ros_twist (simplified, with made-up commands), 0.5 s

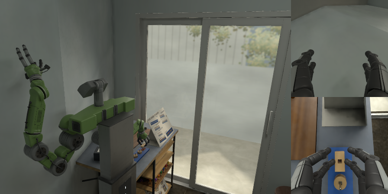R 56 -612 75, 4 -39 -92, -99 -10 0, 41, tips 18 -28 147, 18 28 147, -18 20 149, -18 -19 149. L 261 286 950, 66 -31 68, 26 -76 -60, 126, tips 18 74 147, 18 -74 147, -18 -74 147, -18 74 147. Base. Camera -952 1047 1099, 50 -82 -28, -85 -52 2

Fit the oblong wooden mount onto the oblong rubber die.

right_twist: {linear: {x: 0.001, y: 0.000, z: -0.026}, angular: {x: 0.00, y: 0.00, z: 0.00}}
right_gripper: {position: 0.041}
right_thumb: {thumb_x: 0.000, thumb_y: 0.000, thumb_z: 0.000}
right_index: {index_x: 0.000, index_y: 0.000, index_z: 0.000}
right_middle: {middle_x: 0.000, middle_y: 0.000, middle_z: 0.000}
right_ring: {ring_x: 0.000, ring_y: 0.000, ring_z: 0.000}
left_twist: {linear: {x: 0.000, y: 0.000, z: 0.000}, angular: {x: 0.00, y: 0.00, z: 0.00}}
left_gripper: {position: 0.126}
left_thumb: {thumb_x: 0.000, thumb_y: 0.000, thumb_z: 0.000}
left_index: {index_x: 0.000, index_y: 0.000, index_z: 0.000}
left_middle: {middle_x: 0.000, middle_y: 0.000, middle_z: 0.000}
left_ring: {ring_x: 0.000, ring_y: 0.000, ring_z: 0.000}
cmd_vel: {linear: {x: 0.000, y: 0.000}, angular: {z: 0.000}}
